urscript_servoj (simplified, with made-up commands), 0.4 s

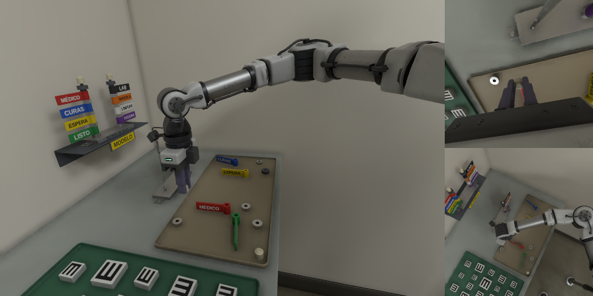R joints 20 95 -101 96 -86 78 40, 715 245 71, 0 0 -100, 58 -82 0, 17. Torso joints 658. Camera 256 467 381, 73 -57 -38, -63 -78 -5
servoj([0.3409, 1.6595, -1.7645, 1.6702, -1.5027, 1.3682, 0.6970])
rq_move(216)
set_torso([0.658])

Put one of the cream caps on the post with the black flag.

servoj([0.3600, 1.7398, -1.6462, 1.5457, -1.3961, 1.4966, 0.5960])
rq_move(255)
